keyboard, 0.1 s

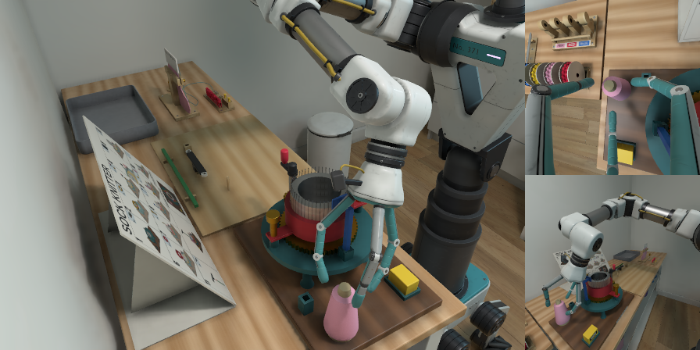R 116 529 418, -25 87 -43, -1 45 90, 75, tips 0 -44 200, 38 22 199, -37 22 199. Base. Camera 648, -3 58 81, 100 5 0

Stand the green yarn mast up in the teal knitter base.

> d1 r5 w2
